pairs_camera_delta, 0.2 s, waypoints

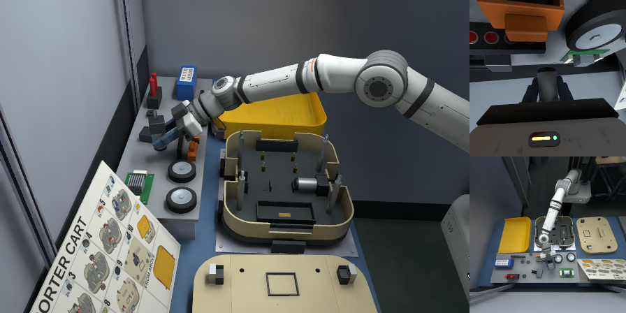R -205 -45 1008, -84 52 15, 24 60 -77, 35. Base. Camera 769, 6 -77 -63

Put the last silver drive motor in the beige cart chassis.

position x=+55 y=-6 z=-17 rotation rx=-3.0 ry=+1.3 rz=-13.8 grip=-35 | base forward=+0 left=+0 turn_left=+0.0
